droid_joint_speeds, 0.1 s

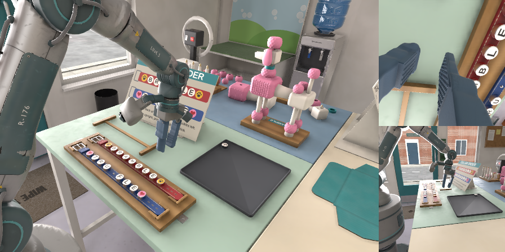R joints -7 27 102 2 62 -84, 516 67 888, -19 0 -98, -98 0 19, 28. Torso joints 67. Base. Camera 44 -446 1370, 66 56 -50, 66 -75 4

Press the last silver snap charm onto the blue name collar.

[0.24, 0.52, -0.93, -0.05, 0.41, -0.21, 0.68, 0.000, 0.000, 0.000, 0.00]
